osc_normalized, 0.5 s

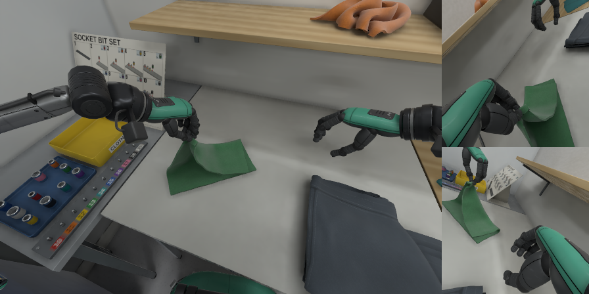R 464 -203 950, 6 32 -95, 63 72 28, 36, tips 15 21 124, 21 73 126, 4 72 125, -12 73 122, -27 75 109. L 434 141 962, 12 -11 -99, -71 69 -16, 0, tips 18 -47 121, 17 -59 126, 4 -51 123, -13 -50 121, -27 -51 109. Base. Head 8 42. Camera 138 12 1287, 64 10 -76, 14 -99 -2

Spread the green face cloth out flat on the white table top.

[-0.112, 0.054, 0.060, 0.070, 0.222, -0.306, 0.23, 0.005, -0.011, 0.000, 0.000, 0.000, 0.000, 0.000, 0.006, 0.000, 0.000, 0.006, 0.000, 0.000, 0.000, 0.000, 0.124, -0.167, 0.379, -0.040, -0.047, 0.447, 1.00, 0.000, 0.000, 0.000, 0.000, 0.008, -0.005, 0.000, 0.000, 0.000, 0.000, 0.008, 0.000, 0.000, 0.000, 0.000, 0.000, 0.000, 0.000, 0.000, 0.000]
